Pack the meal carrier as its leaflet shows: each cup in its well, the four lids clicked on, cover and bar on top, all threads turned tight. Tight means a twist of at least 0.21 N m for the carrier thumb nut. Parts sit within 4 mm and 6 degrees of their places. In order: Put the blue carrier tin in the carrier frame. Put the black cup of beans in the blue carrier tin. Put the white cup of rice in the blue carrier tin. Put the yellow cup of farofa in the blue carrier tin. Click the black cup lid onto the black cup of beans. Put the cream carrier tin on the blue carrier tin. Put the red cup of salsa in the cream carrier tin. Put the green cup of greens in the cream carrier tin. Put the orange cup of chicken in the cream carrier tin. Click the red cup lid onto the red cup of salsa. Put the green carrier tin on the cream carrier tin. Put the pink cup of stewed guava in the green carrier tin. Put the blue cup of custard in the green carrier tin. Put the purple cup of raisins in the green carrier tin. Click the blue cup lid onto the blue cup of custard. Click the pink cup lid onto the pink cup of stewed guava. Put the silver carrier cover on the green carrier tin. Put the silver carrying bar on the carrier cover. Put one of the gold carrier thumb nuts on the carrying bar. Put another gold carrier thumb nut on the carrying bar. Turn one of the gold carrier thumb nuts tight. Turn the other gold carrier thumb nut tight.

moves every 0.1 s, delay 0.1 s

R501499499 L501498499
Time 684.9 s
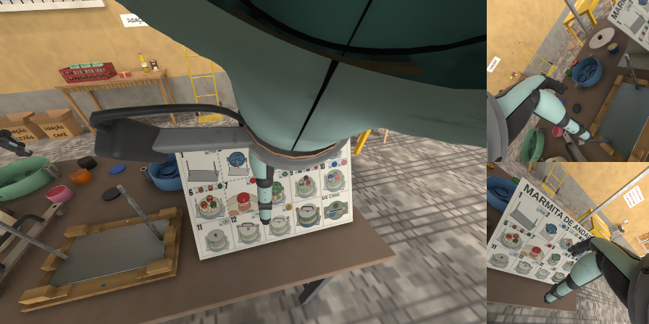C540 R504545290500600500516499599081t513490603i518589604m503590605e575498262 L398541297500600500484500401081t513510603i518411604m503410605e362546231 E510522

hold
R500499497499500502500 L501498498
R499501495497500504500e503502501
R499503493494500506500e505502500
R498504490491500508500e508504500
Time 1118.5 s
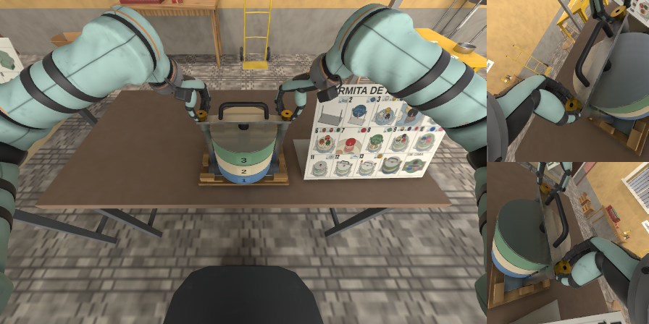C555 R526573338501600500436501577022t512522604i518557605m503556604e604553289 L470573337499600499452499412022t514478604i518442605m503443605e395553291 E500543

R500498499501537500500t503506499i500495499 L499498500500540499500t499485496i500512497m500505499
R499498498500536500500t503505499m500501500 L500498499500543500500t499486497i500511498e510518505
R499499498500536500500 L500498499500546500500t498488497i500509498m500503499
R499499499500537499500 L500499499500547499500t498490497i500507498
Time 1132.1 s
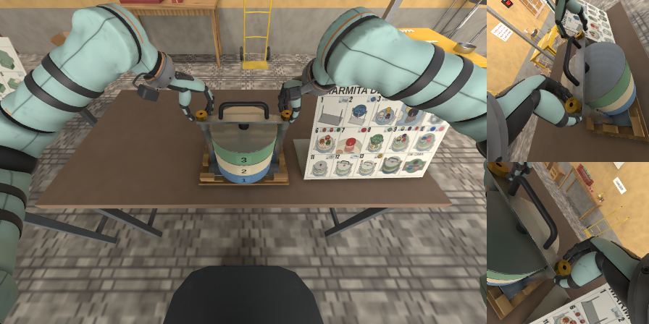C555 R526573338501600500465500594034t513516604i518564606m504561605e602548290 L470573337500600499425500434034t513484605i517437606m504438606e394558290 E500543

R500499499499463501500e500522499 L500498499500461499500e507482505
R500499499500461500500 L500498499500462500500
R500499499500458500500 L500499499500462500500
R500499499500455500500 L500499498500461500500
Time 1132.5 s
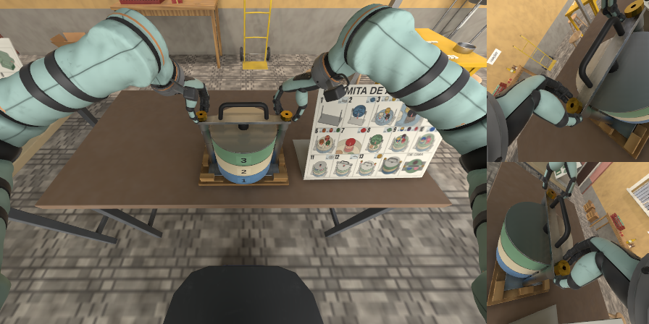C555 R526573338500600500420500559034t513516605i518563605m504562605e603557289 L470573338500600499476499403034t513484605i518437606m504438606e396549292 E500543

R500499499500453500500 L500498499500461500500
R500498499500452501500e472503517 L501497499500459500500
R500498499500452500500 L500497499500457500500
R499499499501463500500 L500497499500466501500
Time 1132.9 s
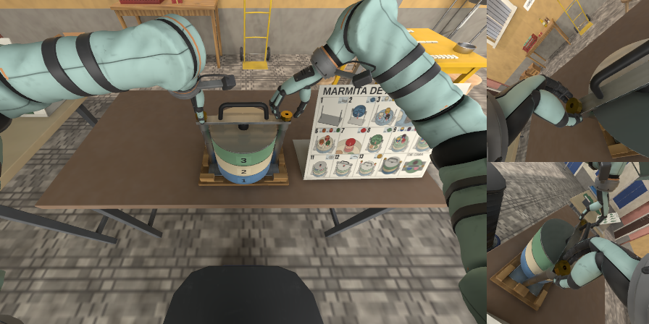C555 R526573338500600500400500493034t513516605i518563605m504562605e595560294 L470574338501600499536499407034t513484605i518437606m504438606e406534296 E500543

R499498499501483500500 L500497498500483501500
R499498498500496499500
hold
hold
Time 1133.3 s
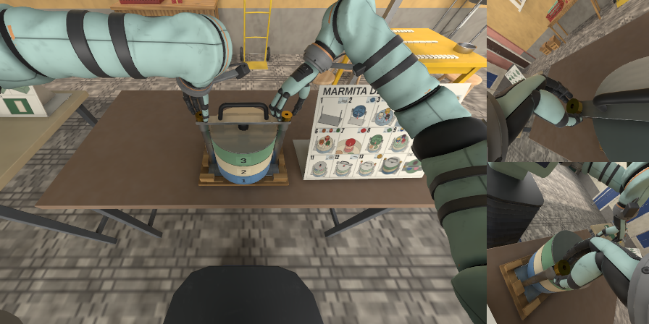C555 R526573338500600500408500460034t513516605i518563605m504562605e588558298 L470573338500600500563500422034t513484605i518437606m504438606e414525296 E500543

Rt500505500i500496500m500496500 L499500499500501500500t500494500i500507500m500506500
R499499499500503499500 L499500499500503500500t500492499i500507499m500503499
R499499498500507499500t500505500i500496500m500496500 L499499499500506500500t500498500i500504500
R499498498501512500500t500501500i500501500m500501500 L499498499500512500500t500496499i500504499m500502499e489517501
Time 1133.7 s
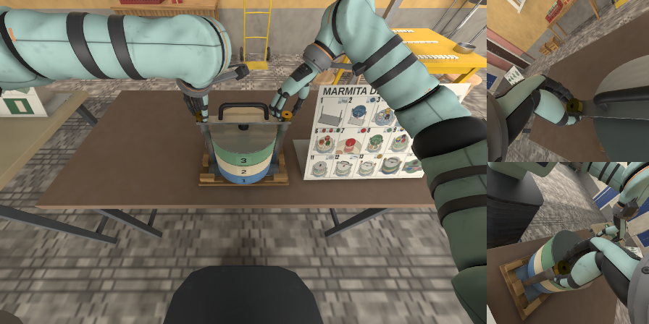C555 R526573338501600500408500462028t513519605i518560605m504560605e588557298 L470574338500600500561500421027t513481605i518442606m504441606e413525296 E500543

R499498498501526500500t501507499i500497500m500499500 L500499499500525499500t501489497i500508498m500504499
R499499498500541500500t502516495i499491498m500496499 L500499498500536499500t501481495i500513496m500507499
R499498498500547500500t503525492i499485496m500493498 L499498498501539500500t502480494i500514495m500506498
R499498498500548500500t503522492i499488496e520498487 L499499498501539500500i499514496
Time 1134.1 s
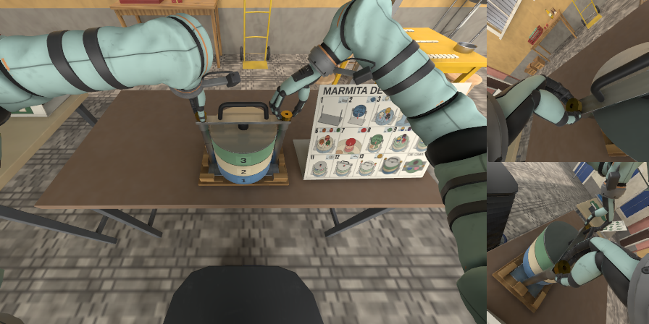C555 R526573337501600500400501500024t512521604i518557605m504558605e596559293 L470573337500600499530499405023t513479604i518443605m504443605e405536295 E500543

R499498498501546500500t503521494m500495499 L499499498500538499500t502484496i499512497m500504499
R499498498501543500500t504517495i500490497 L499498499500538499500t502486496i499511497m500503499
R499498499501540500500t504515496i500491498m500496499 L499498499500538500500t501489497i500510497e488530492
R499498499501538500500t504512497i500493499m500497499 L499499499500538500500t501492498i500509498m500502499
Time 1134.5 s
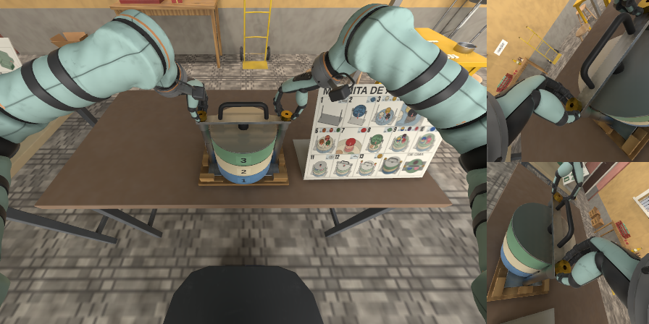C555 R526573337501600500423501564021t510523604i518557605m503556605e603555288 L470573337500600500472500404022t513478604i518442606m504444605e395549291 E500543

R499498499500537500500t504510498i499495499m500499500e492483506 L499499499500538500500t500494499i499507499m500501500
R499498499500537500500t503507499i499496500 L499499498500540500500t500495499
R499498499501537500500t502505499i500498499m501500500 L499499498500543500500t499496499i499507498
R499498498501537499500t502504499 L499499498500546500500t499497499i500506498e516515509
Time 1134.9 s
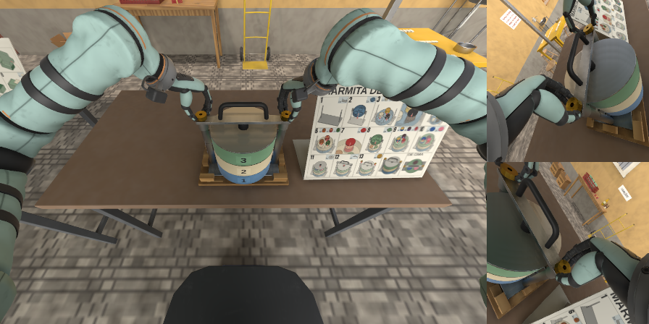C555 R526573338500600500470500596023t512522604i518558605m503556605e601546290 L470573338500600500424500436023t513478604i518441606m503443605e394559289 E500543

R499498499500537499500t502503499i500499499m500501500 L499499498500548500500t499498500m500501500
R499498499500538499500i500498500 L499499498500549500500
R499498498500541499500t502508498i499496499m500498499 L499499498500549500500t501494499i500510498m500503499
R499497499500540499500t502512498i499493499m500497499 L499498498500546500500
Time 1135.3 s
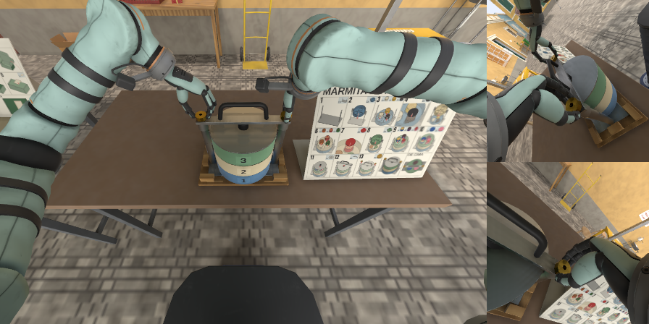C555 R526574337500600500527500596024t512521604i518558605m504557605e592534294 L470574338500600500400501502024t512478604i518441605m503443605e401562294 E500543

R500497499500525498500t502513497i499491498m500496499 L499498499501529500500
R500497499500509499500t503514497 Lt502495499i499507499
Rt503513497i500493498 Lt501496499
Rt503510498i500494499m500498500 Lt501497499i499506498
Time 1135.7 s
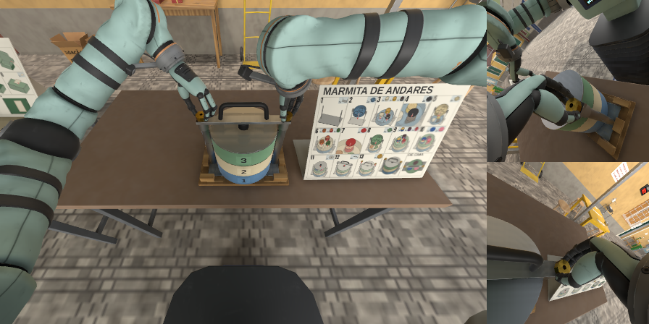C555 R526573337500600500561500579022t512522604i518557605m503556605e583524295 L470574338501600500411501545023t512478604i518442606m503443605e409559298 E500543

R500497499500499499500t502507498i500496499m500499499 Lt501498500i500505499m501502500
R499498499500496499500t500502500i500499500m500499500 L499499499500496501500t500499500i500501500m500501500
R499498499500490500500t499500500i499500500m500501500e508515502 L499499499500489501500t501500500i500499500m500499500
R499498499500477500500t500499500i500501500m500502500 L499499498500473501500t500501500i500499500m500498500
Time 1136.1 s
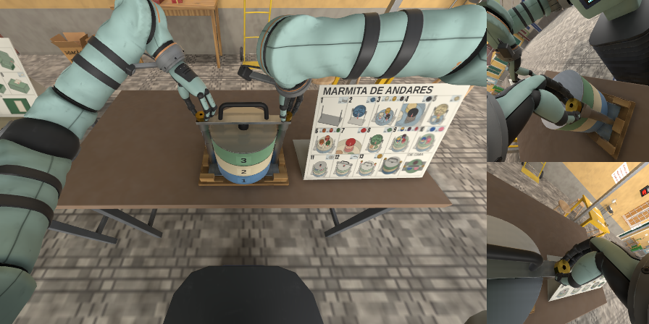C555 R526573338501600500559500581023t512522604i518558605m503556605e583524295 L470574338501600500410501544024t512479604i517441606m503443605e409559298 E500543

R500499499500464500500t500498500i500502500m500502500 L499499499500457501500t500502500i500498500m500498500e477513486
R500499498500460501500t500498500i500502500m500503500 L499498499500451500500t500503500i500497500m500497500
R501499498500461501500t500496500i500504500m500503500 L500498498500450499500t500504500i500496500m500496500
R501499499500462500500i500502500 L500498498501451499500i500497500e481496488
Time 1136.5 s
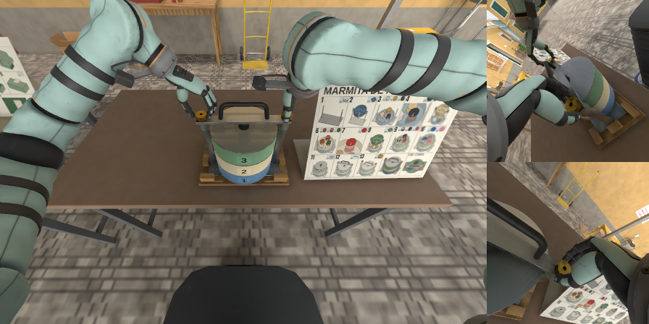C555 R526573337501600500516500599028t512520605i518560605m503559605e594537294 L470574337499600499400499490029t512480604i518438606m503440606e400562293 E500543

R500499500500462500500m500502500 L500498499501453500500
R500500500499463501500 L501499499500457500500i500500499
R501500499499463501500t501499500 L501498499500460499500t501501500
R501499499500462501500e504524497 L501498499501461499500i500501500e504483504
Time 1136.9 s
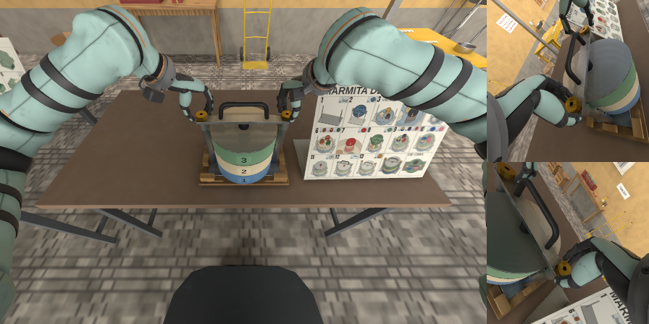C555 R526573338501600500460501592033t512517605i518562605m503562605e602549290 L470574338499600499431499428034t512483604i518436606m503437606e393557289 E500543

R500498499500461500500 L500498498500462500500i500501500
R500499499500459500500 L500498499500463500500
R500499499500457501500 L500498499500463500500
R500499499500454501500 L501498499500462500500
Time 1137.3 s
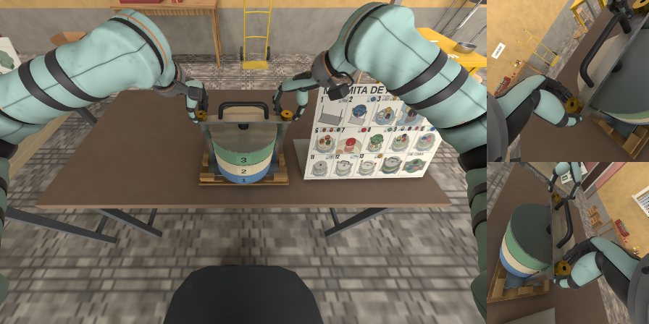C555 R526573338501600500415501553034t513516605i518562605m503562605e602557289 L470573338500600500482500402034t513484604i518437605m503437606e396547292 E500543

R500498499500452500500e473506516 L501498499500461500500
R499498499500451500500 L500498498500459500500
R499499498500454500500 L499497498500460500500
R499499498501472500500 L500497499501475500500
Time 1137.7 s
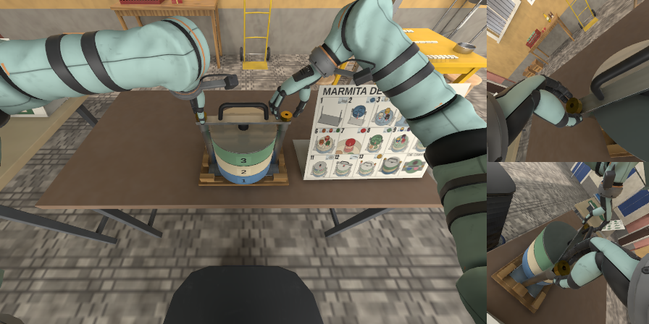C555 R526574338500600500401500483034t513516605i518562605m503562605e593560295 L470574338500600500541499409034t513484604i518437605m503437606e407532296 E500543

R499498499501491499500 L500497499501491500500
hold
R500498499500500499500
R500498499
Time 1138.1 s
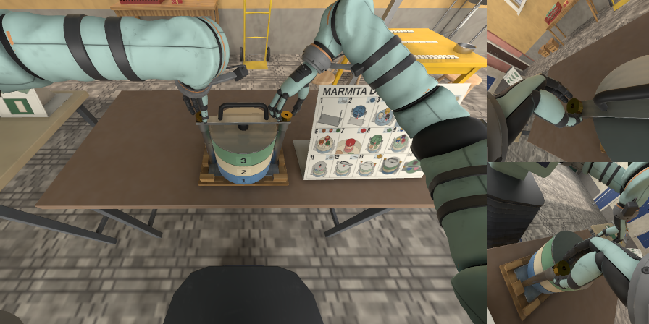C555 R526574338500600500409500459034t513516605i518562605m503562605e588558298 L470574338500600501561500420034t513484604i518437605m503437606e412526296 E500543

hold
Rt500504500i500497500m500497500 Lt500497500i500502500m500503500
R500499498500501500500t500506500i500495500m500495500 L501499499499501500500t500495500i500505500m500506500
R500499498500503500500i500495500m500495500 L501499499499503501500
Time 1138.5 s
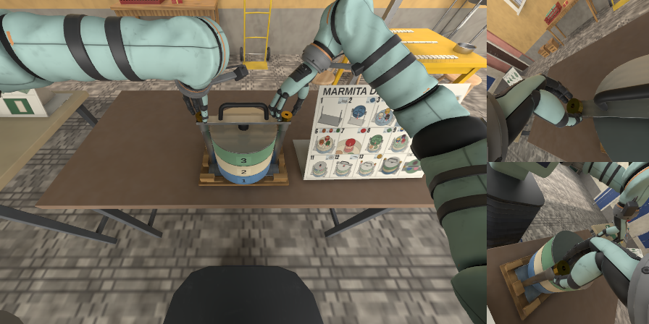C555 R526574338500600500409500459031t513518605i518561605m503561605e588557298 L470574338500600500560500420032t513483604i518438605m503438606e412526296 E500543

R500498499500506500500t500507498i500495499m500498499 L500499498500506501500t500501500i500502500m500502500e495512502
R500498499500512500500t501515496i500491498m500497499 L500499498500512500500t501494499i500503499m500501499
R499499499500527499500t501512497i500493498m500498499 L499499499500524499500t501486496i500507498m500503498
R499499498500541499500t502512497i499492498 L499499499500536499500t501487497m500504498
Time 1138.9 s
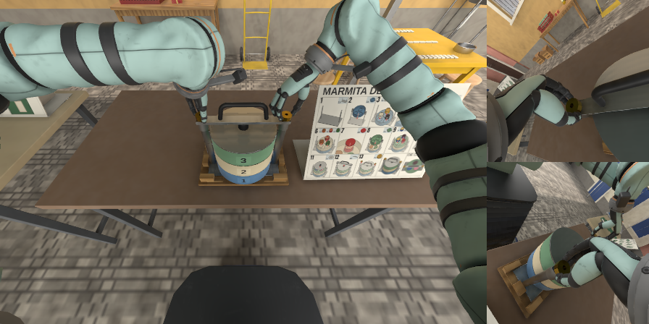C555 R526574338501600500403501475023t512522604i518557605m503557605e590558297 L470574338500600499547500412025t513480604i518442605m503442605e410529296 E500543

R499498498501547500500e524504485 L499498499500539500500t501486497i500508498m500504499
R499498499501547500500t504513497i499491498m500497499 L499498499500539500500t501485496i500510498m500504499
R499498499501546500500i500492498 L499498499500538499500t501483495i499511497m501504499
R499498499501543500500t504512497 L499498499500537499500
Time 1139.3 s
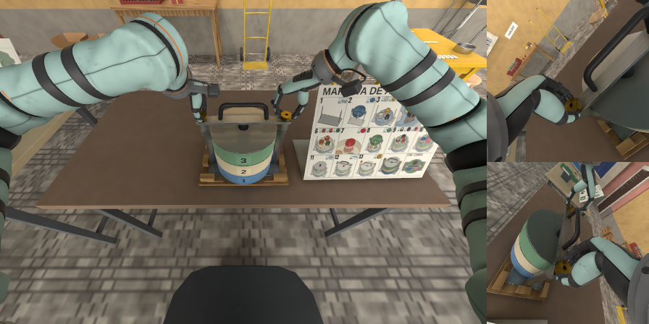C555 R526574338501600500410501543022t511522604i518557605m503556604e600558291 L470574338499600499491499400022t513477604i518442605m503444604e399544294 E500543

R499498499501540501500t503510498i499494499m501499500e504487498 L499499499500537499500i499512497m501505499e490530493
R500499498500539500500t503509498i499495499 L499499499500538499500t500486496i500510498m500505499
R500499498500537500500t503508498 L499498499500539499500t500488497i500509498
R499498499500536500500t503506499i500496499m500499500 L500499499500540500500t499489497i500508498m500504499
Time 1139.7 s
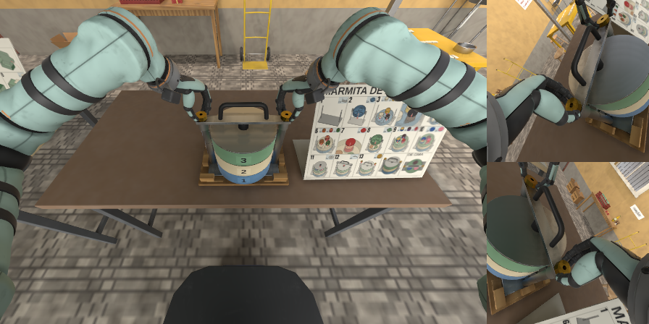C555 R526573338501600500451500587023t512522604i518557606m504557605e603551289 L470574338500600499438499421021t513477604i517442605m504444605e394556290 E500543

R499498499500537500500t503505499 L500499499500543500500t499492498i500507498m500503499e511517506
R499498499500537499500 L500498499500546500500t499493499i500505499
R500498499500537499500 L499499499500548500500t499494499m500502499
R499498498500538499500 L499499499500549500500t500495499
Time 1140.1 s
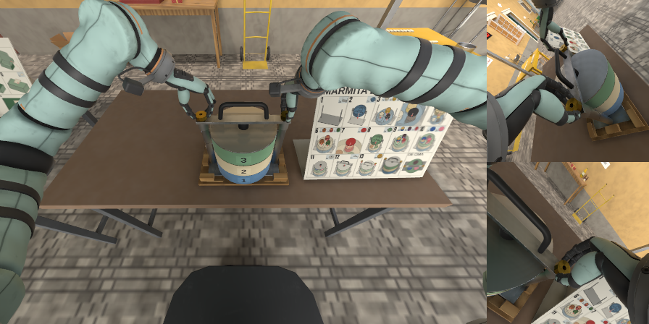C555 R526573338500600500505500600023t512521604i518557605m503556605e598540292 L470573337500600499403499477022t513478604i518442605m503444605e397562292 E500543

R499498498500541499500 L500498499500550500500i500504499m500502500
R499498499500540499500 L500498499500546499500t499497499i500504499
R500497499500525499500t503506499i499495499 L500498498501528499500m501502500
R500497498500509499500 L500498498501509500500
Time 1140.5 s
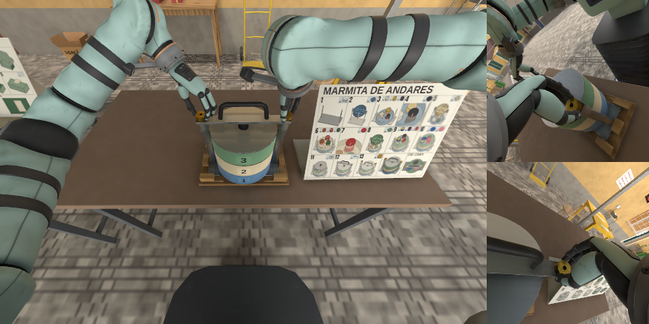C555 R526573338500600500558500582023t511521604i518557605m503557605e585525295 L470573338501600499411501545023t513478604i518441605m503444605e409559298 E500543

Rt505507499i499496499e496504503 Li500505499m501501499
Lt499494499i500506499m500502499
hold
Rt504505499i499497499 Lt499493498
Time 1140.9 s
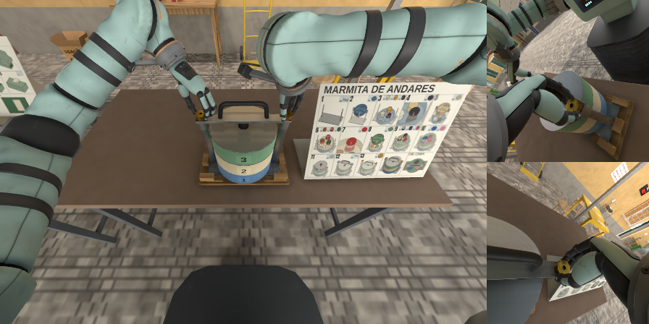C555 R526573337501600500561500580023t512521604i518557605m503557605e583524295 L470573337500600499412501548023t513478604i518442605m503444605e410558299 E500543

hold
Lt499494499i500505499
R499498498i500496499 Lt499495499
Rt504506499i500495499 Lt499494499i500506499
Rt504507499
Ri499494499
Lt499495499i500504499
R499498499500498500500t502503499i500497499 L499499498500498500500t499498500i500502500m500501500
R499498499500494500500t500499500i501500500m500499500 L499499498500495500500t501500500i500501500m500501500
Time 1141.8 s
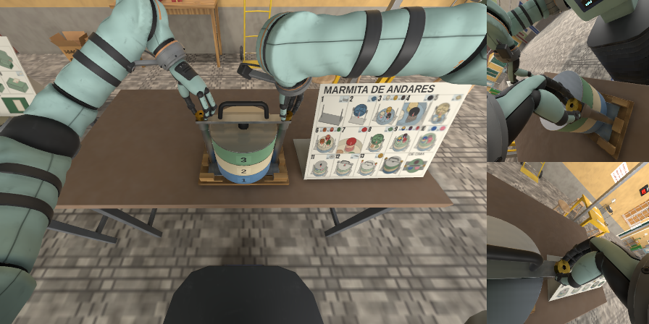C555 R526573337501600500560500580023t512522604i517558606m503557605e583524295 L470573337500600499412500547023t513478604i518442606m503444605e410558299 E500543

R500499498500484500500i500501500m500501500 L499498498500483501500t500501500i500499500m500499500e494509495
R499499498500470500500t500498500i500502500m500502500 L499499499500465501500t500502500i500498500m500498500
R499499499500462500500t500498500i500502500m500503500 L500499499500453500500t500502500i500497500m500497500
R500499499500461501500t500497500i500502500m500503500 L500499498500449500500t500503500i500497500m500497500
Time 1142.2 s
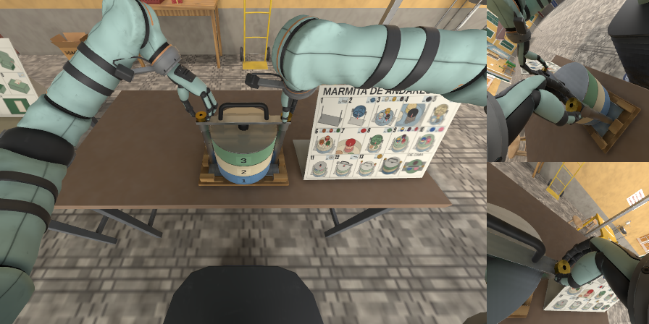C555 R526573337501600500530500595027t512520604i518561606m503559605e589531295 L470574338499600499401499511027t512480605i518440606m503442605e405561296 E500543

R500499499500462501500t500497500i500503500m500503500 L500498499501450500500t501503500i500497500m500497500
R501499499500462500500t500497500i500502500 L500498499501452499500e484494490
R501499499499463500500 L500498499501455499500t500502500m500498500
R501500499499463501500e511528493 L500498499501458500500
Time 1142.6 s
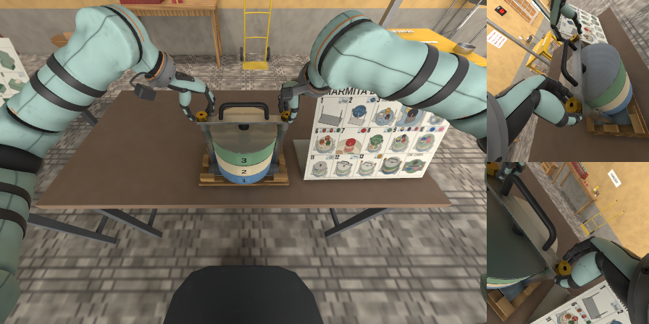C555 R526573338501600500473500596033t512517604i518563606m503562605e600545291 L470574338499600499420499440033t513483605i518437606m503439605e395560290 E500543

R500500499500462501500 L501498499500460500500
R500499499500462501500 L501498498500461500500i500501500
R500498499499460500500t501500500 L500498499500461500500e512479509
R500498499500457500500 L500498499500462500500
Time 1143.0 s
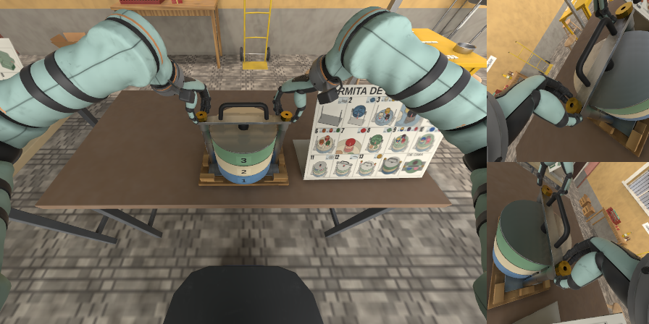C555 R526573338501600500425501566034t512516604i518563606m503562605e603555289 L470574338499600499469499405034t513484605i518437606m503438605e395551291 E500543

R500499499500455501500e483515511 L500498499500462500500
R500499499500453501500 L500498499500460500500
R500499499500451500500 L501498498500459500500
R499498499500451500500 L501498498500457501500
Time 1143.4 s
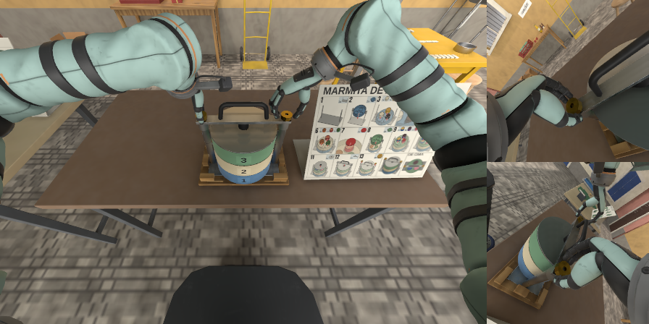C555 R526573337500600500400500501034t513516604i518563606m503562605e597560292 L470574338500600499528499404034t513484605i518438606m503438605e403538295 E500543

R499498499500463500500 L500498499501465501500
R499498499501482499500 L499497499501483500500
hold
hold
